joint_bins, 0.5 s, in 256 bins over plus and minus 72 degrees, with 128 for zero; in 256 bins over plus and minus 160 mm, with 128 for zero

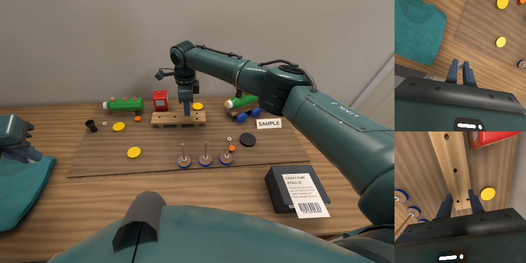R joints 77 8 -81 44 75 -86 -44, 611 -102 78, 1 -1 -100, 98 -19 1, 38. L joints 78 71 -73 125 81 -90 53, 406 289 195, 21 0 -98, 0 -100 0, 13. Torso joints 404. Base. Head -14 49. Camera 105 -18 529, 64 -15 -75, -23 -97 0

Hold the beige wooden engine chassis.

124 125 122 120 130 137 124 175 128 128 128 128 128 128 128 0 128 128 128 128 128 128
